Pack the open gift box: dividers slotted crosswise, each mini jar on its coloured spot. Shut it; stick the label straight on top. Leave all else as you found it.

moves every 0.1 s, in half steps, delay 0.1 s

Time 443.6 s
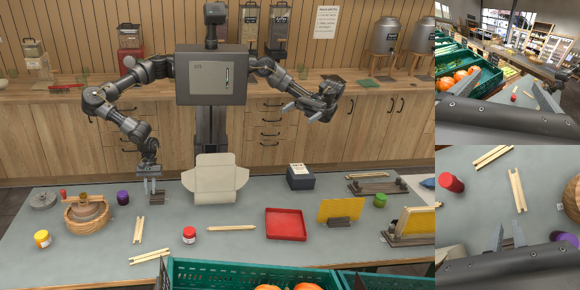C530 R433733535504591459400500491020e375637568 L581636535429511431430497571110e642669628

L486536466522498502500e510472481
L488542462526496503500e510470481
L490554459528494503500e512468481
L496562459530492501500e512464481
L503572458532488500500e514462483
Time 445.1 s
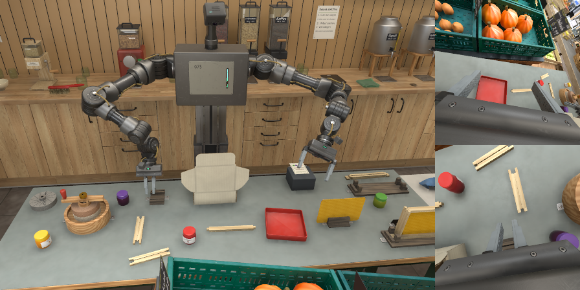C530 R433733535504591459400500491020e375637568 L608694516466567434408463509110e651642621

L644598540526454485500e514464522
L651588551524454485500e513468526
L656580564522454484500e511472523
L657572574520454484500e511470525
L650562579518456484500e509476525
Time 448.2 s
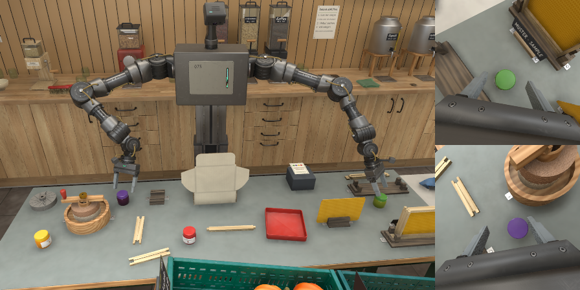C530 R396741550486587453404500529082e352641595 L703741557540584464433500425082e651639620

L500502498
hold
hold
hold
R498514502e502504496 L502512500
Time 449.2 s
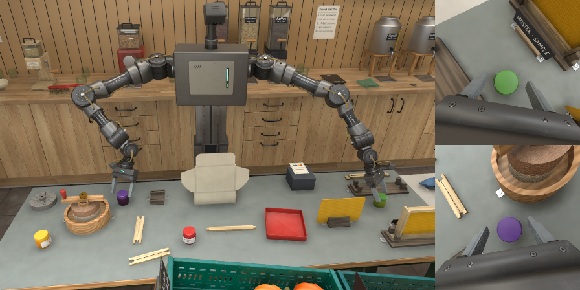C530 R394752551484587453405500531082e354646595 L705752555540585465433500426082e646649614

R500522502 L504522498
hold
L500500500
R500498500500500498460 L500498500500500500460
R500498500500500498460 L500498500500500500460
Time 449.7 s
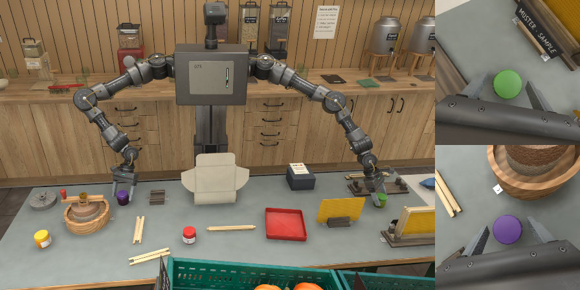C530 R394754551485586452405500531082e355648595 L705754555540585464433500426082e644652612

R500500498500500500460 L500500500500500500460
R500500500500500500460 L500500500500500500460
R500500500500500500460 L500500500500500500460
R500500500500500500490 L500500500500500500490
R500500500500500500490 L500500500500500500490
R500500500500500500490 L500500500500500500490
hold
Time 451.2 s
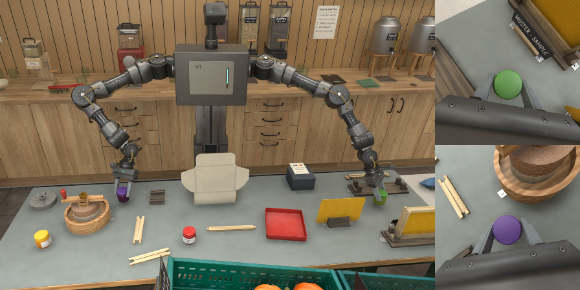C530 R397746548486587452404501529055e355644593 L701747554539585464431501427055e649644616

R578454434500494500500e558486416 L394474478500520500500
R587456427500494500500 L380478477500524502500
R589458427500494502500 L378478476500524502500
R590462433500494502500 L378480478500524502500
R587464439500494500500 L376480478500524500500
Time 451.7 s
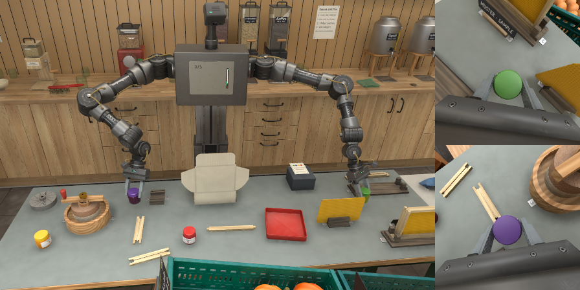C530 R417736532488587451403500524055e371641573 L674741549532585457420500440055e652636622

R572472452500496500500 L376480478500524500500e498488486
R550478463 L376480476500522500500e496488481
R526488481500498500500 L378480474500522500500
L376480476500522500500
L376478476500524500500
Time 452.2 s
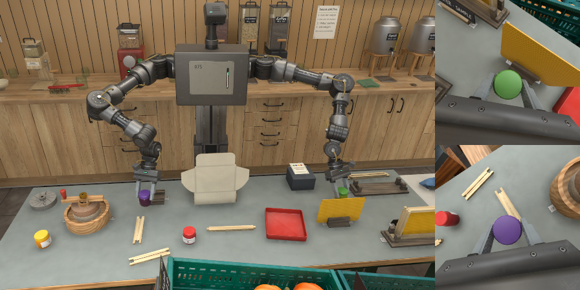C530 R428732525489587452403500522055e381640565 L646737543524585452410501456055e651635618

L376478476500524502500
L378478474500522502500
L378478472500522500500e474504445
L378478472500522500500e471500438
L379476470500524500500e465498434
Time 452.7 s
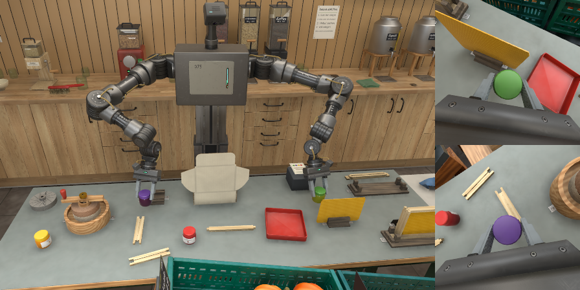C530 R428732525489587451402500522055e381640565 L617732536514585449404501474055e646636607

L379474468500524500500e461498431
L381472465500524500500e456498429
L381474463500522500500e450500426
L384476459500522500500e442496423
L384480459500522500500
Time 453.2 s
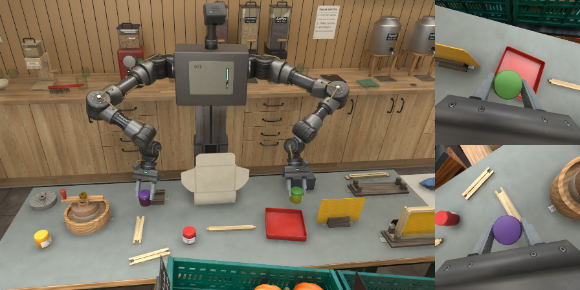C530 R428732525489587451402500522055e381640565 L589727527505585447400501492055e636635590

L382484459500522500500
L381486463500522500500
L385488467500522502500
L404490473500518502500
L430494482500514500500
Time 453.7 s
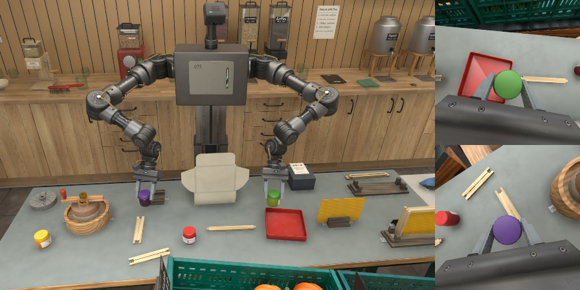C530 R428732525489587451402500522055e381640565 L563724518495585447400500510055e620636574

L463496492e472498479
L486496498e489496491
Le498496498
hold
hold
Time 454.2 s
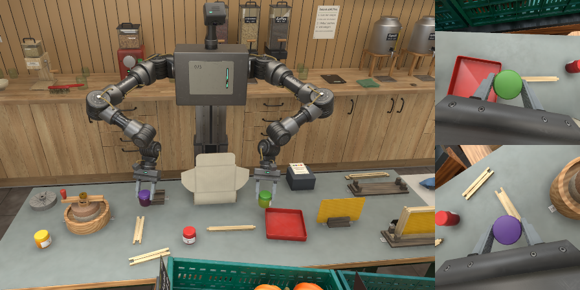C530 R428732525489587451402500522055e381640565 L558724517494585447401501513055e616636572

B497500502
B488500506
B475500513
B462499521
R503490512 B451499527
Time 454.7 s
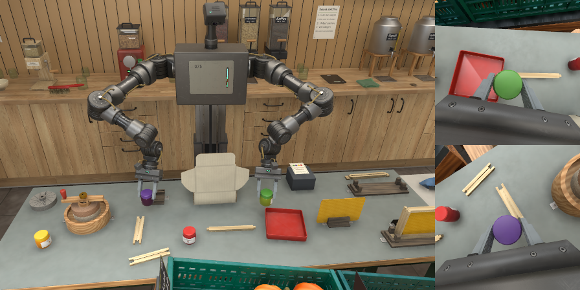C530 R432733530491587452402500519055e384640570 L562724526496585448400501510055e619636584

R505490513 B442498531
B436498533
L500496504 B434498536
B434498534
B437498533
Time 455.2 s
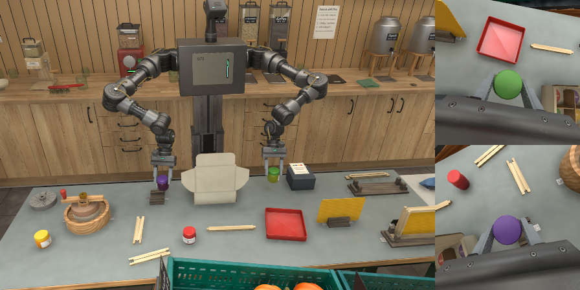C530 R446732557497587450400500507055e393640589 L575724569502585447400501498055e624636632

B442498531
B451499526
B461499520
B474499513
R497504494 L497504492 B488500506
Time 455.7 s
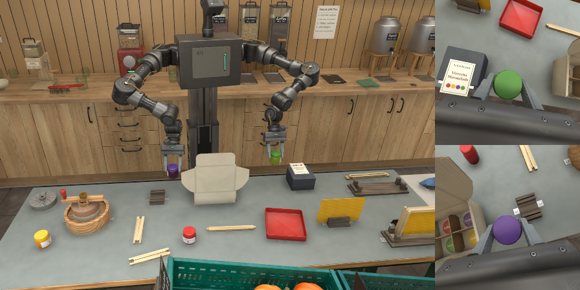C530 R453731577501586450400500498055e398640604 L581723601506585447401501489055e625636667

hold
hold
hold
L502496504
hold
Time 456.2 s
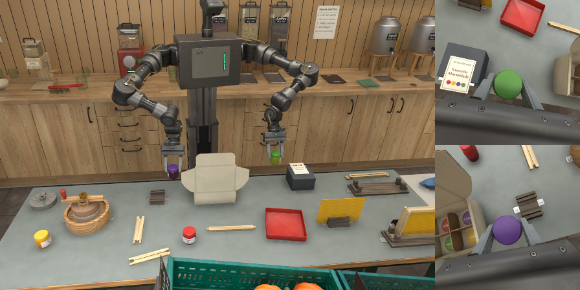C530 R453732576501587450400500498055e397640605 L581724599506585448401501489055e624636667

hold
hold
hold
hold
hold
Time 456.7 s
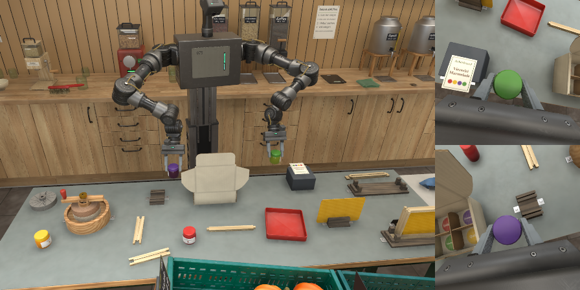C530 R453732577501587450400500498055e397640605 L581724600506585448401501489055e624636667

hold
L476500497
L449502488
L414504476
L395504470
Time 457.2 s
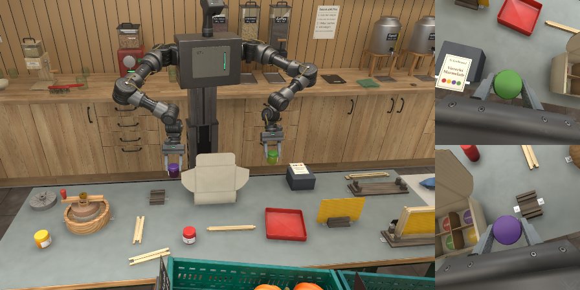C530 R453732577501587450400500498055e397640605 L573724598506585447401501489055e619637662

L379506468
L377506470e395514428
L376506472e392516436
L378508472e390516444
L378510472e388520453
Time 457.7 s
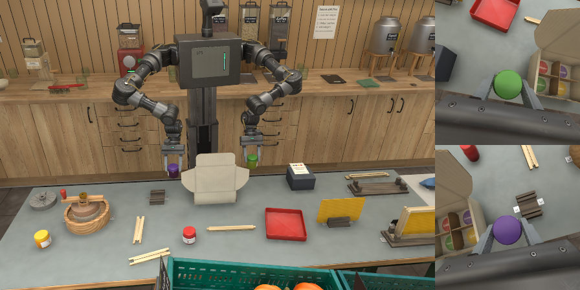C530 R453732577501587450400500498055e397640605 L545726590506585448401501489055e595642646

L380514471e386520461
L380518473e385522469
L386520473498502500500e388522478
L406518480
L431512484
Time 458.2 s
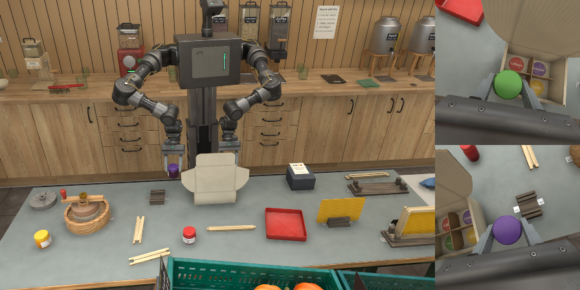C530 R453732577501587450400500498055e397640605 L518731583506585447401501489055e568647638

L465508492
L486502496
hold
L502498502500500502500
hold
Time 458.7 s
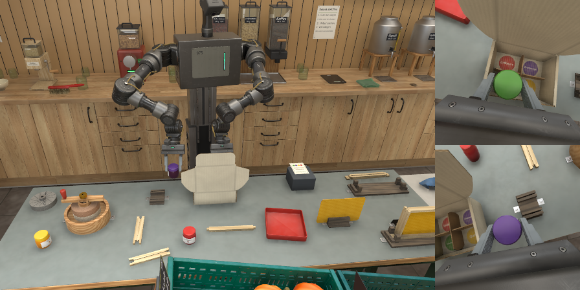C530 R453732577501587450400500498055e397640605 L513732582506585447401500489055e563648638

hold
L500514500
L500534500
L500562500500498500500
L500578500
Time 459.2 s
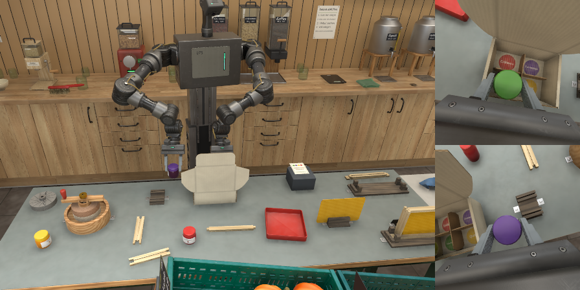C530 R453732577501587450400500498055e397640605 L513738582506585447401500489055e562652639

L500576500
L500564500
L500546500
L500532502
L500516502
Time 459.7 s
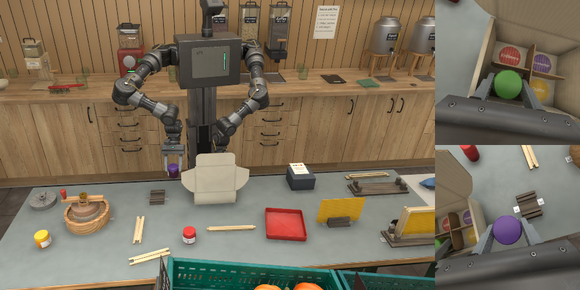C530 R453732577501587450400500498055e397640605 L513752581506585447401500489055e558660642

hold
hold
L500498502500498500500
hold
hold
L500500500500500500510
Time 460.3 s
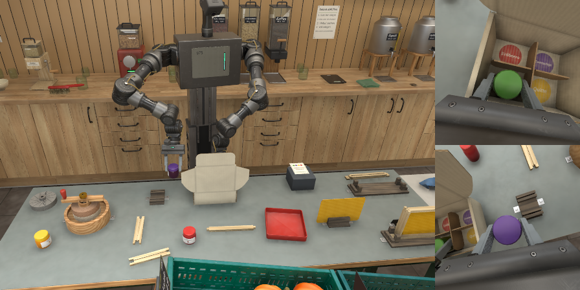C530 R453732577501587450400500498055e397640605 L513753581507585447401500488055e558661642

L500500500500500500507
hold
hold
hold
hold
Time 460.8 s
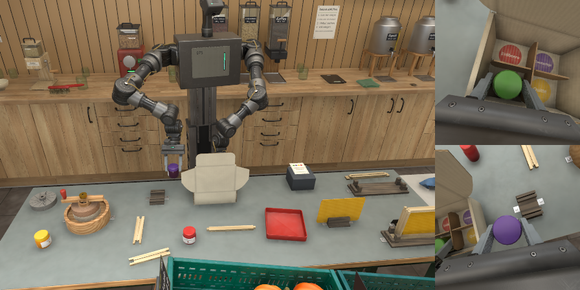C530 R453732577501587450400500498055e397640605 L513753581507585447401500488062e557661642

R510496497 L502488502
R529492489500498500500 L502470502
R559484476500496500500 L502448500
R585478463500494500500 L506434501
R602480455500492500500 L524438503500502500500
R608488454498492502500 L556454506
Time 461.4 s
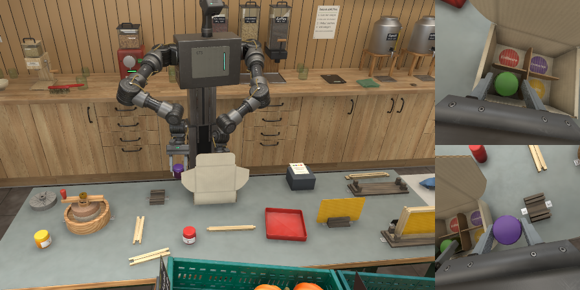C530 R464729572503587451400501495055e410639601 L514744582506585447401500488062e563654640

R608498456498492502500 L583470511502504500500e584466501
R608510456498492500500 L601476513502504500500e600462507
R595516460 L607478514502504500500e605466516
R576516470500494498500 L609480514502504500500e606470524
R546510483 L609480514502504500500
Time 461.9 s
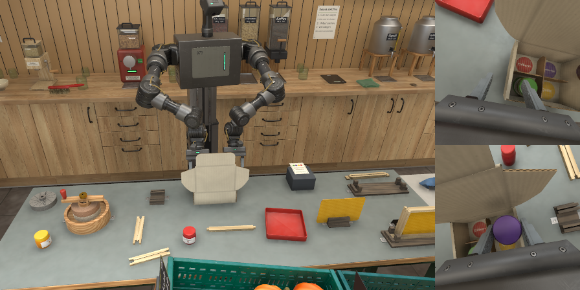C530 R489731562505587450401500490055e431642600 L534737584505585448400500491062e585647643

R519504492 L605482516502504500500
R504500498498500500500 L591482514502504500500
L569486512
L544490507500502500500
L520496504
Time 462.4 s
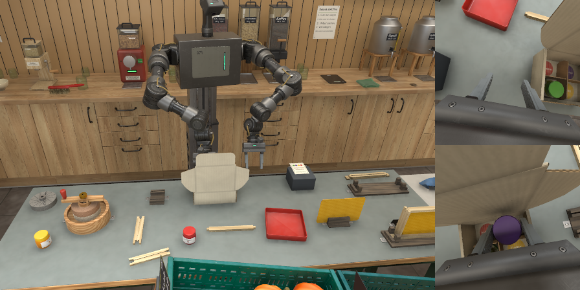C530 R493732560506586450401500488055e434642600 L556733588503586449400500494062e603642650

hold
L500500500
L500500500
R500500502
R498514500
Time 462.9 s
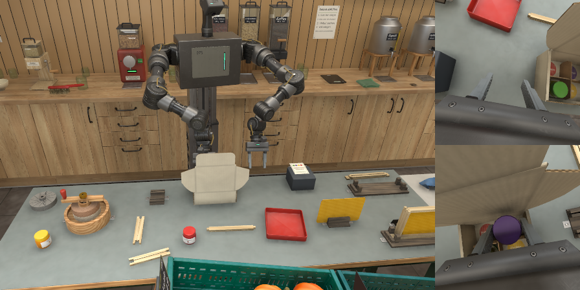C530 R493732560506586450401500488055e434642600 L557733588503586449400500494062e603642651

R496534498
R496562498
R498580500
R500580502
R500566502
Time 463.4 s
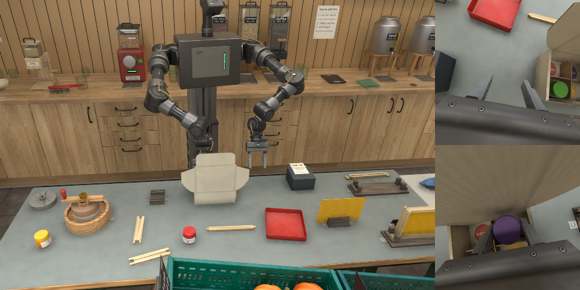C530 R492744560506587450401500488055e436651603 L557733588503586449400500494062e603642651

R500548502
R500532502
R502516502
hold
hold
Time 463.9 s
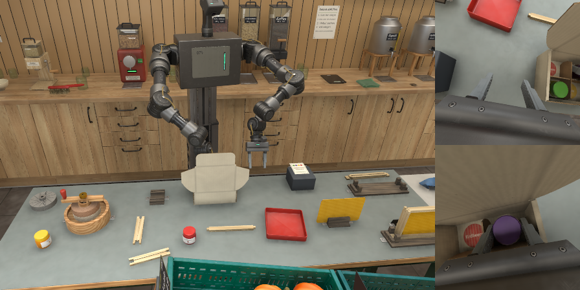C530 R492753560506587450401500488055e437656605 L557733588503586449400500494062e603642651

hold
hold
R500498500500500500510
R500498500500500500507
hold
hold
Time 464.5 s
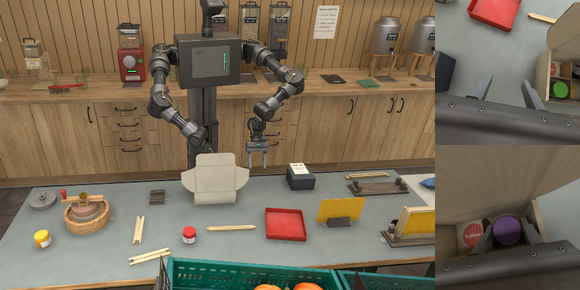C530 R492753560506586450401500488063e437656605 L557733588503586448400500494062e603642651

hold
hold
R498488502e501486494
R498464502
R494436501500498500500
R486414500500494500500
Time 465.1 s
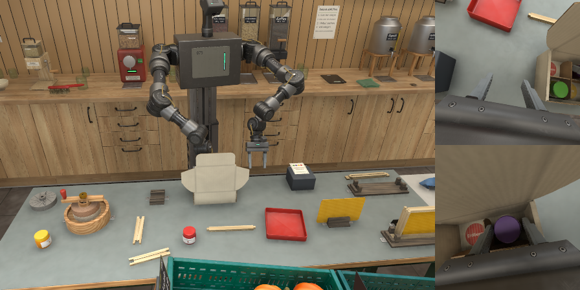C530 R492748560506586450401500488062e436651603 L557733588503586449400500494062e603642651

R467404504500488500500
R447400506500480500500
R431402506500476500500
R421402505500474500500
R417402505498474500500
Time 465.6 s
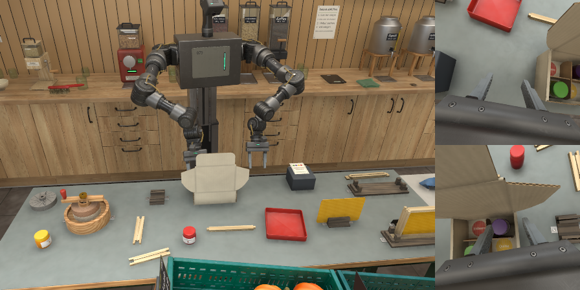C530 R480725561514586451404500473062e415635600 L557733588503586449400500494062e603642651

R417404503498474500500e379426521
R425418502500476500500
R439436501500480500500
R462460502500488500500
R482480500500494500500
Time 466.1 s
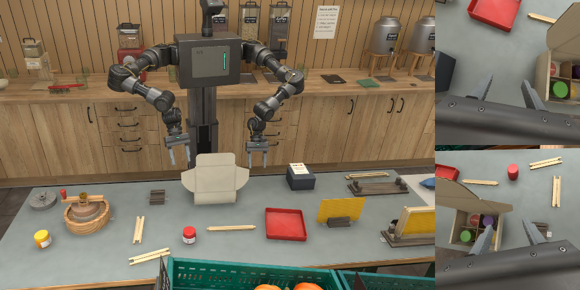C530 R464707561522585453410500457062e393622605 L557732588503586448400500494062e603642651

hold
hold
hold
hold
B500500496
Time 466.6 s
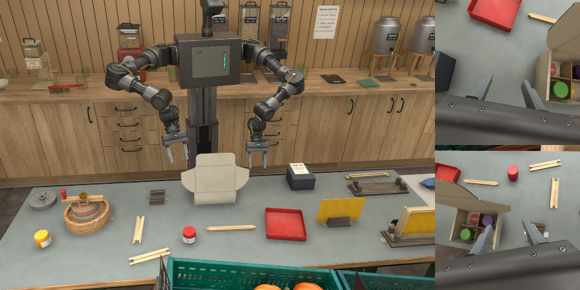C530 R464706561523585453410500456062e392622605 L557733588503586449400500494062e603642651

B500500489
B500500479
B500500471
R496500500 L496498500 B500500463
B500500456
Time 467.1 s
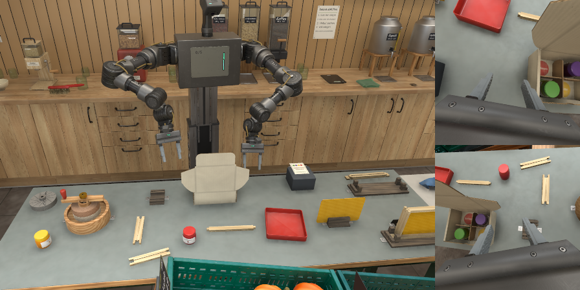C530 R451706563519586452407500463062e382622613 L546733583499586448400500502062e597642642

R496500502 L496498500 B500500448
B500500442
B500500436
L498500502 B500500430
R498500502 L498500502500502500500 B500500425
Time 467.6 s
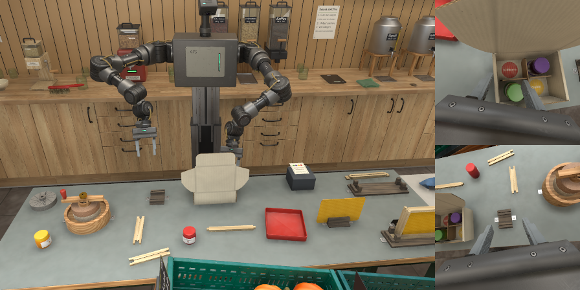C530 R412706577507586449401500487062e360622638 L509733572487586450403500526062e576642620

B500500421
B500500417
B500500416
R500498502 L500498500 B500500413
B500500413
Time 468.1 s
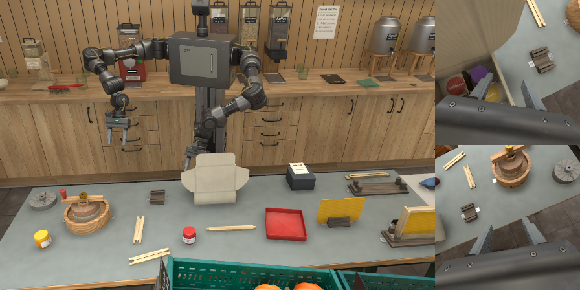C530 R374706602493586449401500514062e339622679 L467733572473586456414500551062e540642598

R500498502500502500500 B500500413
L500500502 B500500413
B500500416
B501500417
B501500421
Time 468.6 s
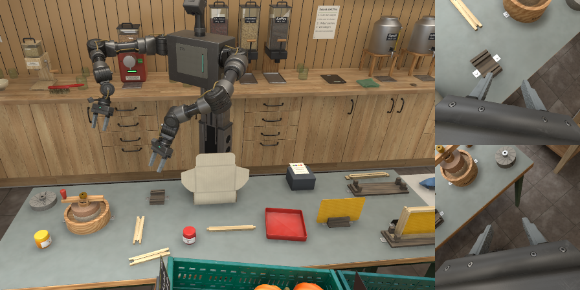C530 R341706642477586453410500544062e331622726 L420733585461586466434500575062e498642588

R502500498 B500500425
B500500431
B500500436
L504498498 B500500443
B500500449
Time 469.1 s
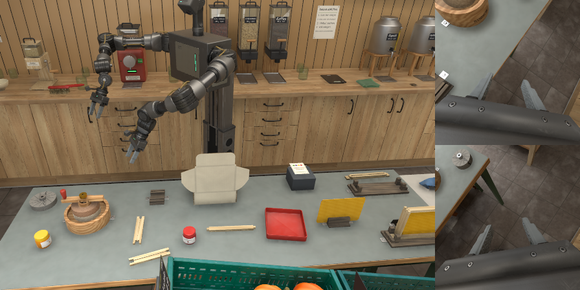C530 R325706680467586460424500564062e336622763 L387733606454586476454500589062e464642589

R502498498 B500500456
B500500464
R500500496500498500500 B500500472
L502500498 B500500481
L502500496500498500500 B500500489
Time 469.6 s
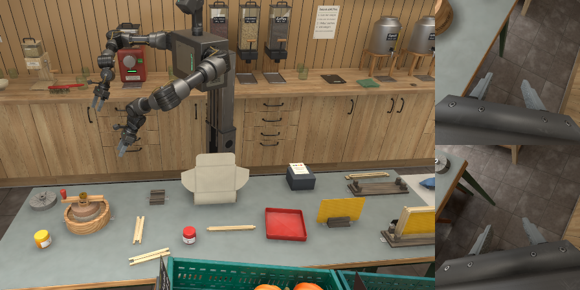C530 R320706700462585464431500573062e341622781 L374732619452586482465500594062e448642593

R502498496 B501500498
B506500508
B513500519
B520501531
R495504491 L499504494 B527501540
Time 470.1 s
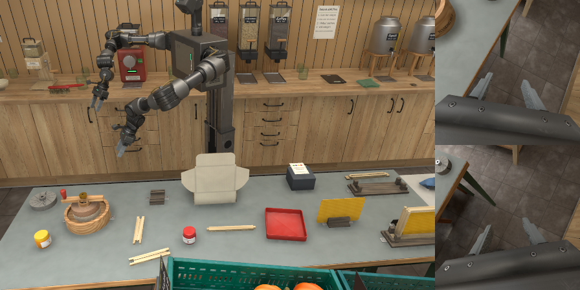C530 R319706691464585462428500570062e335622772 L375732612453586479460500592062e449642589

B533502548
L501502494 B539502556
R502500496 L502502496 B544503565
B549503570
L502502496 B552504575
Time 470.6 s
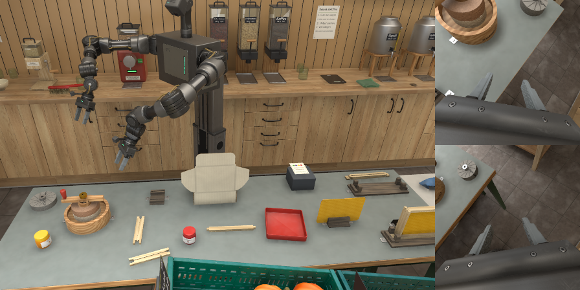C530 R314706642473585456415500553062e313622726 L386732577458586470442500581062e464642571

B554504579
B556505583
B557505582
B557505583
B555504579
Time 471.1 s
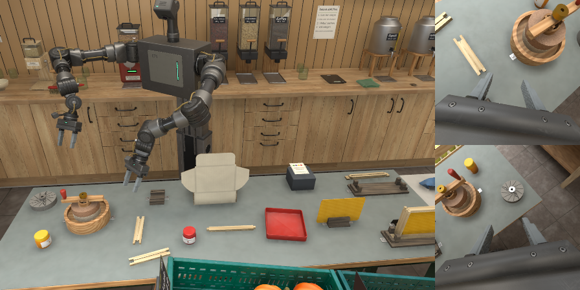C530 R325706575487586450403500525062e300622655 L414733534469586459420500561062e490642552

R502498500 B553504576
B550504573
B545504568
B541503561
B536503551
